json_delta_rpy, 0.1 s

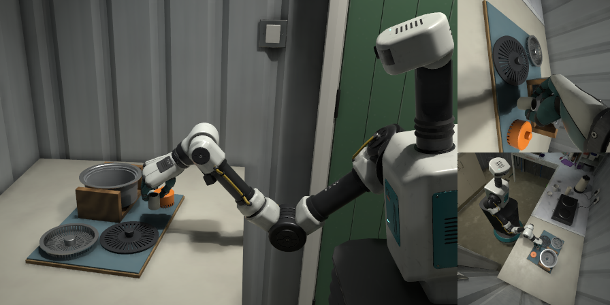R 637 -323 80, 27 -44 -86, 85 52 1, 15, tips 15 25 124, 15 67 125, 6 44 68, -10 40 61, -21 40 55. Camera 418 806 669, 2 -93 -37, -100 -3 3

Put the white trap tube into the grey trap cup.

{"arm": {"position": {"x": 8.1, "y": -3.4, "z": 19.9}, "grip": 0.00}}
